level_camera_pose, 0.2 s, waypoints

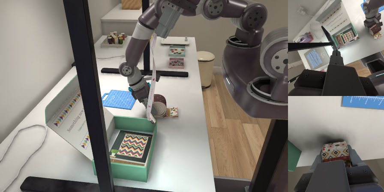R 27 589 855, 47 88 -1, 1 0 100, 67. L 43 178 602, -46 88 -6, 70 41 59, 2. Camera 1362, -1 53 85, 100 2 0
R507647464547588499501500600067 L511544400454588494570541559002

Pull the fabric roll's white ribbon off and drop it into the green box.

R507647464547588499501501600054 L503537402445583493569550553000
